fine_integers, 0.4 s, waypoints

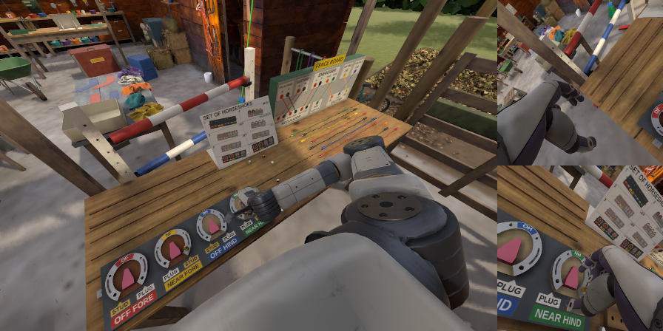R 381 -207 968, 0 0 -100, 99 -16 0, 33, tips 15 14 124, 15 80 126, 7 44 73, -10 40 65, -21 39 59. L 530 399 1196, 0 0 -100, -94 34 0, 67, tips 15 -6 124, 24 -87 126, 6 -88 125, -10 -41 66, -22 -39 60. Base. Camera 115 -44 1574, 55 -37 -75, -55 -83 0
38063,-20656,96777,23877,20393,2,3319,1530,1382,12440,1501,8038,12554,666,4364,7339,-971,4015,6539,-2141,3919,5922,52983,39940,119627,-17972,25740,-43,6674,1474,-588,12435,2416,-8719,12553,625,-8805,12492,-990,-4057,6580,-2166,-3949,5953,0,0,0

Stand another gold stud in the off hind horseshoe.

37273,-31468,93155,23720,20559,-41,2224,1523,2277,12328,1596,6946,12442,666,4352,7200,-967,4007,6390,-2084,3914,5817,52982,39991,119608,-17973,25737,-29,6671,1480,-600,12437,2413,-8724,12550,628,-8787,12490,-993,-4062,6562,-2103,-3941,5899,-3,-1,0
